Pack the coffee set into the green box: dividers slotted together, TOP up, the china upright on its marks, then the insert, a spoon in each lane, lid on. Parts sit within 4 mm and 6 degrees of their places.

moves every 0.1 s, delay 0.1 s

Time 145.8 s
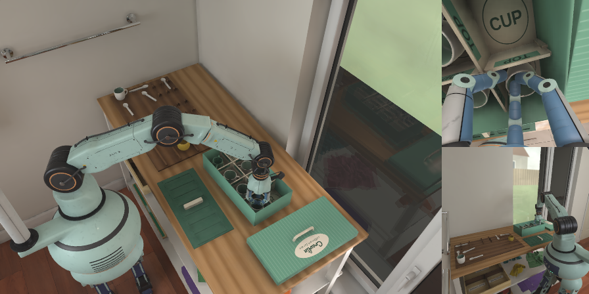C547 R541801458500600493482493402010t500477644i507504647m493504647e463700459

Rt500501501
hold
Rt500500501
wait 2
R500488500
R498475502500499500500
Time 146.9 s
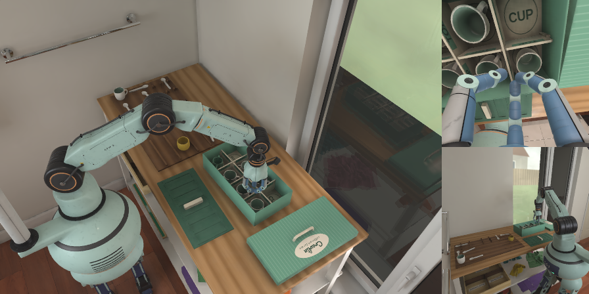C547 R536785464501600494494494400010t500477647i507504647m493504647e458689461

R456496544502471503500
R455500545502471503500
R454502545503471503500
R455502544503471503500
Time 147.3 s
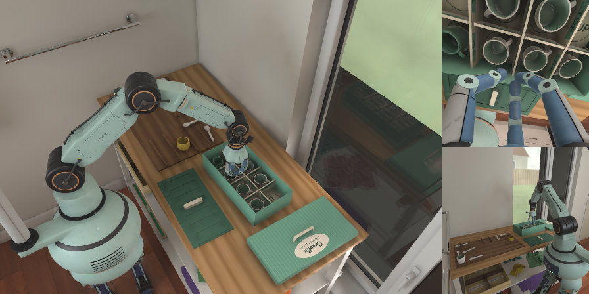C547 R516783483499600496537497407010t500477647i507504647m493504647e446676470

R455502544503471502500
R455502545503471502500
R456502544503471502500
R456502544503471502500
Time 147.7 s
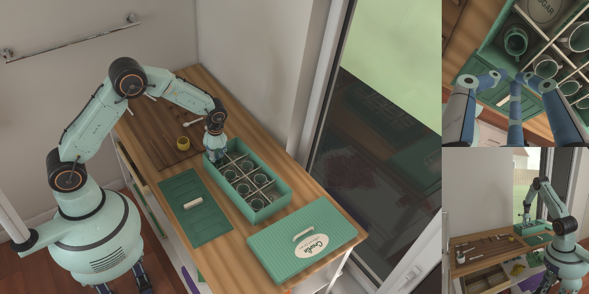C547 R497784503498600499573501432010t500477647i507504647m493504647e435669480

R456502544504472501500
R456502544504472501500
R455502545504471501500
R456502544504471500500
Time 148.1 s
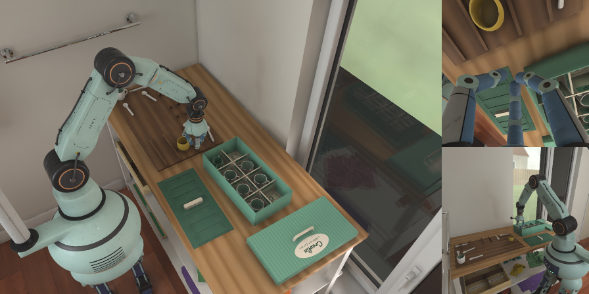C547 R477785523497600503595504470010t500477647i507504647m493504647e424666488

R456502543503472500500
R456502544503471500500
R457502545504472500500
R456502545505471500500
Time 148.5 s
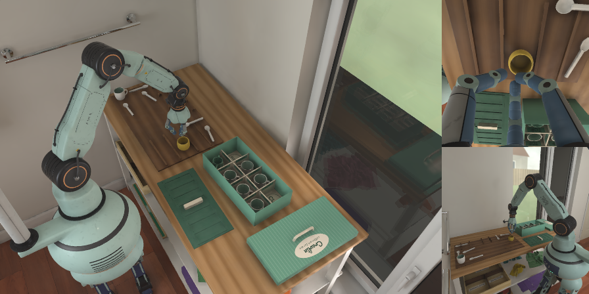C547 R458786543496600505599503514010t500477647i507504647m493504647e413665496

R456502544504471500500
R456502544504472499500
R455502545504472499500
R456502545505472499500
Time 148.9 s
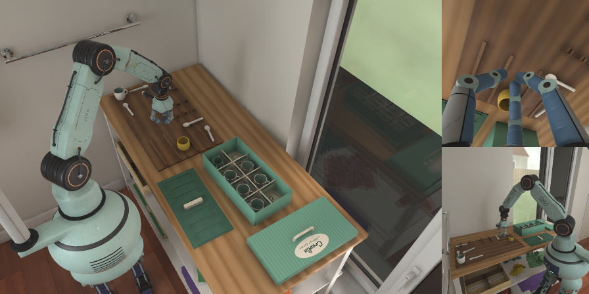C547 R438787563495599508584500555010t500477647i507504647m493504647e404667504

R456502544505471499500
R456503544505471498500
R455503545505471498500
R457502544504473498500
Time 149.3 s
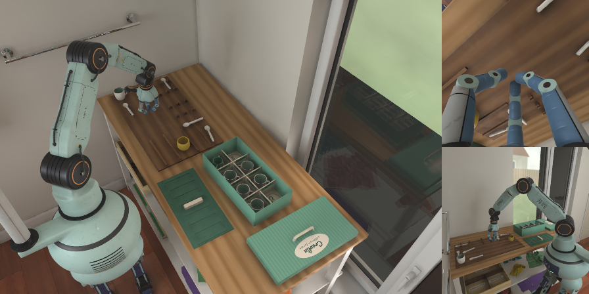C547 R418788583493599512552493585010t500477647i507504647m493504647e395672512

R457502544505472498500
R456503544505471497500
R455503545505472497500
R456502544505473497500
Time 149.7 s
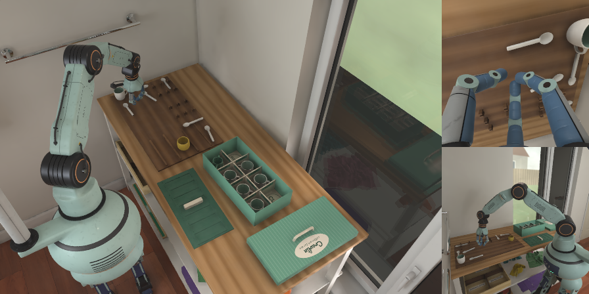C547 R399789602492599514511487599010t500477647i507504647m493504647e387680520

R457502544506472497500
R459502542506473497500
R465502536505477497500
R473503528504483498500
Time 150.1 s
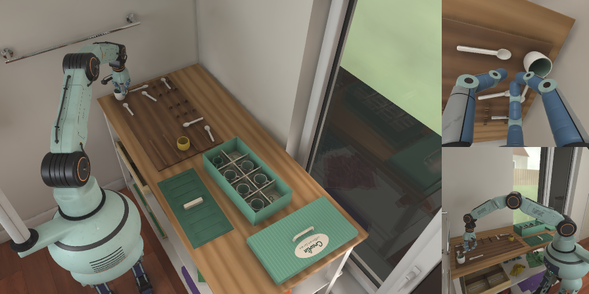C547 R380789621491598518469480593010t500477647i507504647m493504647e380694529

R484504516502490499500
R495505506
R500504501501500500500
hold
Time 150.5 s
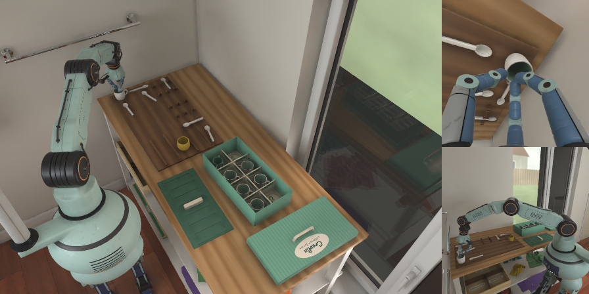C547 R374791627490598518458479588010t500477647i507504647m493504647e377703533

hold
Rt500492500
hold
Rt500494500
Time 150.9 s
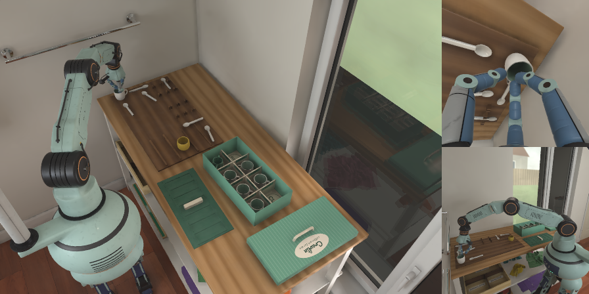C547 R374791627490598519458479588012t500474647i507504647m493504647e377703533

hold
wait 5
R500507500
R500514500
R500516500
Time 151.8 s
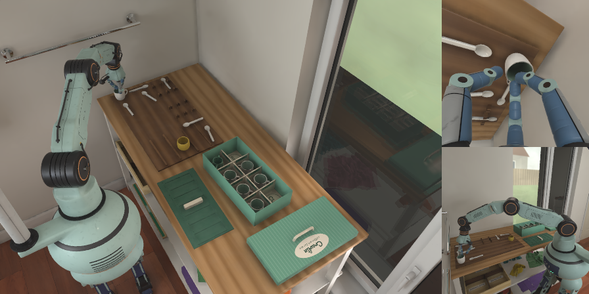C547 R374792627490598519458479588015t500470647i507504647m493504647e377704533

R500514500
R500512499
R500510500
R500506500
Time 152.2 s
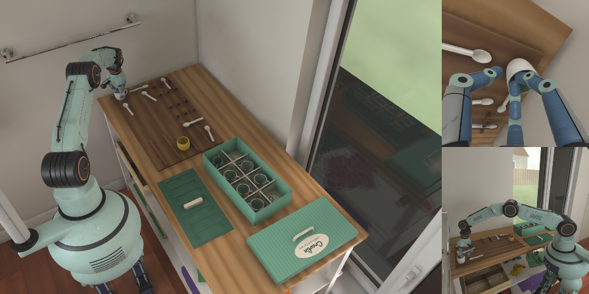C547 R374799627490598519458479588015t500470647i507504647m493504647e377707534

Ri500500499
hold
Ri500499498m499499500
Rt500506500i497498500m503498500
hold
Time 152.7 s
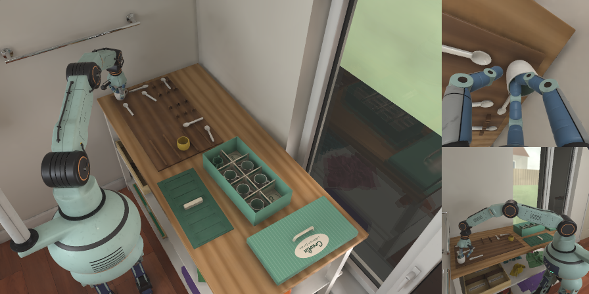C547 R374800627490598519458478588014t500470647i507504646m494504646e377707534

Rt500506499
Rt500506499
Rt500506500
hold
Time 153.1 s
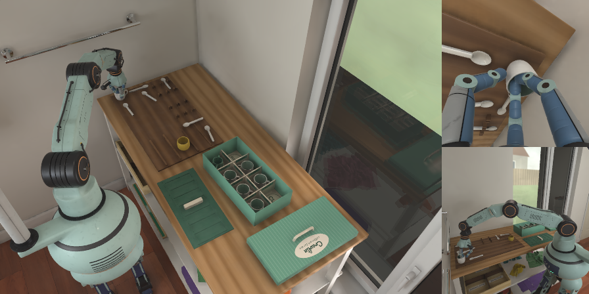C547 R374800627490598519458478588009t500477646i507503648m494503648e377707534

Rt500504500
Rt500505500
Rt500504499i494497497m506497497
Rt500510495i485491490m515491490
Rt500516490i477486482m523486482
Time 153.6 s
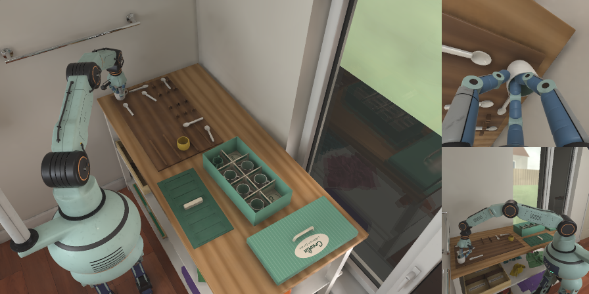C547 R374800627490598519458478588005t500483647i506504648m494504648e377707534

Rt500518490i474486480m525486480
hold
hold
hold
